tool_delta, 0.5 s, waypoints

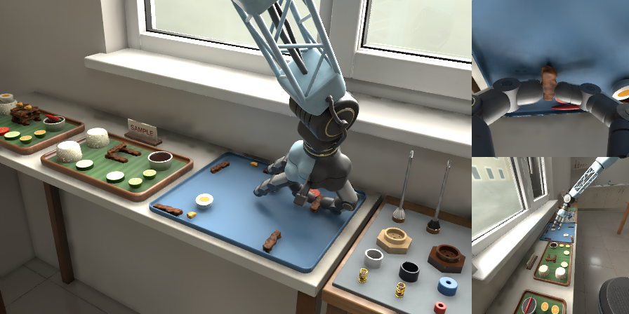R 171 513 812, 11 90 42, -87 -12 48, 11, tips 0 -20 158, 30 115 165, 0 15 160, -30 116 164. Camera 1336, 1 45 89, 100 -2 0

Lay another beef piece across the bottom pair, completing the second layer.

R499601484500500500497t500501500i500502498m500498499r500502498
